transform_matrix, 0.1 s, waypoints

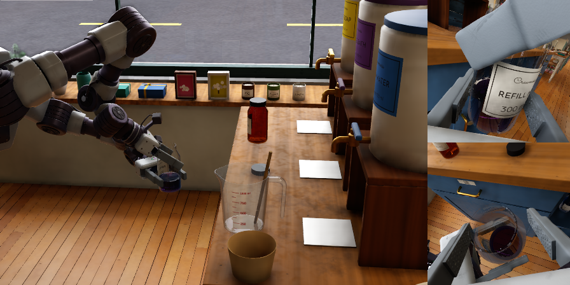R 530 -189 54, 73 -21 -65, -28 -96 0, 88. L 514 -203 -3, -8 -100 0, -100 8 0, 67. Camera -244 -1384 719, 56 73 -40, 79 -62 -2
right matrix: 0.623 -0.280 0.731 0.530 -0.182 -0.960 -0.212 -0.189 0.761 -0.001 -0.649 0.054; gripper: 0.088
left matrix: 0.003 -0.997 -0.076 0.514 0.000 0.076 -0.997 -0.203 1.000 0.003 0.001 -0.003; gripper: 0.067

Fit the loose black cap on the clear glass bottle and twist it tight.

right matrix: 0.616 -0.280 0.736 0.546 -0.179 -0.960 -0.215 -0.201 0.767 0.000 -0.642 0.104
left matrix: -0.001 -0.998 -0.065 0.514 0.002 0.065 -0.998 -0.203 1.000 -0.001 0.001 -0.002; gripper: 0.058
